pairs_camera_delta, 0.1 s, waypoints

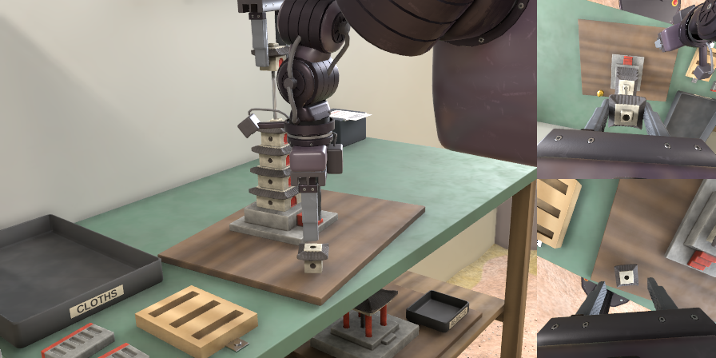R 64 62 901, 5 95 30, 13 -31 94, 67. L 7 -199 1008, 5 95 31, -56 29 -78, 51. Base. Camera 1249, -5 -95 -31

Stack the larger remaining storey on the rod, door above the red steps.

R: position x=+0 y=+0 z=+0 rotation rx=+0.2 ry=+0.3 rz=+0.3 | L: position x=+1 y=+11 z=+3 grip=-5 | base forward=+0 left=+0 turn_left=+0.0
